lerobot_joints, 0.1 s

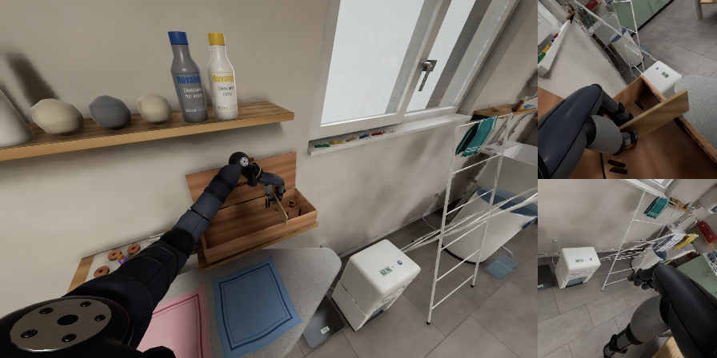R joints 42 89 20 99 93 -115 10, 335 -511 1442, 0 0 -100, 100 0 0, 96, tips 15 -12 123, 21 106 124, 4 106 125, -13 107 122, -28 104 102. L joints 45 31 -16 77 67 -81 -34, 638 249 1104, 4 -15 -99, -67 73 -14, 2, tips 14 -36 124, 21 -52 126, 4 -52 124, -13 -51 122, -27 -57 109. Torso joints 851. Base. Head 26 34. Camera 130 38 1581, 74 36 -56, 44 -90 0
{"right_j1.pos": 42.2, "right_j2.pos": 88.7, "right_j3.pos": 19.6, "right_j4.pos": 99.4, "right_j5.pos": 93.0, "right_j6.pos": -114.7, "right_j7.pos": 9.9, "right_grip.pos": 100, "right_thumb_x.pos": 14.9, "right_thumb_y.pos": -12.0, "right_thumb_z.pos": 123.1, "right_index_x.pos": 21.1, "right_index_y.pos": 105.6, "right_index_z.pos": 124.2, "right_middle_x.pos": 3.9, "right_middle_y.pos": 106.3, "right_middle_z.pos": 125.3, "right_ring_x.pos": -12.5, "right_ring_y.pos": 106.7, "right_ring_z.pos": 121.6, "right_little_x.pos": -28.2, "right_little_y.pos": 104.4, "right_little_z.pos": 102.2, "left_j1.pos": 44.8, "left_j2.pos": 30.7, "left_j3.pos": -15.8, "left_j4.pos": 77.5, "left_j5.pos": 66.7, "left_j6.pos": -81.4, "left_j7.pos": -33.8, "left_grip.pos": 2, "left_thumb_x.pos": 14.4, "left_thumb_y.pos": -35.7, "left_thumb_z.pos": 124.4, "left_index_x.pos": 21.4, "left_index_y.pos": -52.2, "left_index_z.pos": 126.2, "left_middle_x.pos": 4.1, "left_middle_y.pos": -52.3, "left_middle_z.pos": 124.2, "left_ring_x.pos": -12.7, "left_ring_y.pos": -51.1, "left_ring_z.pos": 122.0, "left_little_x.pos": -27.3, "left_little_y.pos": -56.9, "left_little_z.pos": 108.7, "t1.pos": 851.4, "forward.pos": 0.0, "left.pos": 0.0, "turn_left.pos": 0.0, "pan.pos": 25.8, "tilt.pos": 34.3}

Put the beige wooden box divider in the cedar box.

{"right_j1.pos": 42.1, "right_j2.pos": 88.7, "right_j3.pos": 19.6, "right_j4.pos": 99.4, "right_j5.pos": 93.0, "right_j6.pos": -114.6, "right_j7.pos": 9.9, "right_grip.pos": 100, "right_thumb_x.pos": 14.9, "right_thumb_y.pos": -12.0, "right_thumb_z.pos": 123.1, "right_index_x.pos": 21.1, "right_index_y.pos": 105.6, "right_index_z.pos": 124.2, "right_middle_x.pos": 3.9, "right_middle_y.pos": 106.3, "right_middle_z.pos": 125.3, "right_ring_x.pos": -12.6, "right_ring_y.pos": 106.7, "right_ring_z.pos": 121.6, "right_little_x.pos": -28.2, "right_little_y.pos": 104.3, "right_little_z.pos": 102.2, "left_j1.pos": 44.4, "left_j2.pos": 30.6, "left_j3.pos": -15.8, "left_j4.pos": 76.8, "left_j5.pos": 66.5, "left_j6.pos": -80.5, "left_j7.pos": -34.9, "left_grip.pos": 0, "left_thumb_x.pos": 15.0, "left_thumb_y.pos": -49.2, "left_thumb_z.pos": 120.1, "left_index_x.pos": 20.3, "left_index_y.pos": -43.5, "left_index_z.pos": 122.5, "left_middle_x.pos": 4.2, "left_middle_y.pos": -50.2, "left_middle_z.pos": 123.1, "left_ring_x.pos": -12.0, "left_ring_y.pos": -48.9, "left_ring_z.pos": 120.6, "left_little_x.pos": -27.4, "left_little_y.pos": -57.4, "left_little_z.pos": 108.9, "t1.pos": 851.4, "forward.pos": 0.0, "left.pos": 0.0, "turn_left.pos": 0.0, "pan.pos": 25.7, "tilt.pos": 34.4}
